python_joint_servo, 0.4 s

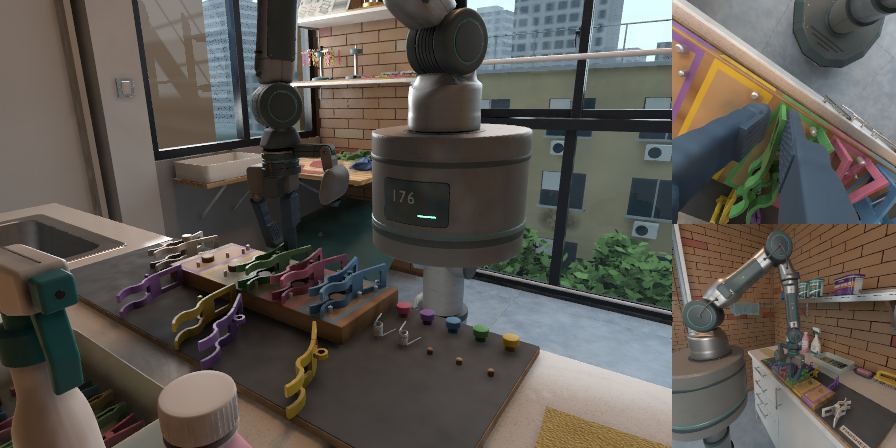R joints 21 44 130 7 7 -45, 394 -139 74, -1 2 -100, -28 96 2, 15. Torso joints 411. Base. Camera 967 414 347, -76 -58 -28, -60 80 -3
arm.servo_j([0.374, 0.765, 2.271, 0.123, 0.114, -0.780])
arm.gripper.move(0.015)
torso.move(0.411)
base.move(0.000, 0.000, 0.000)

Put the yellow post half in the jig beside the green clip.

arm.servo_j([0.350, 0.658, 2.245, 0.062, 0.247, -0.668])
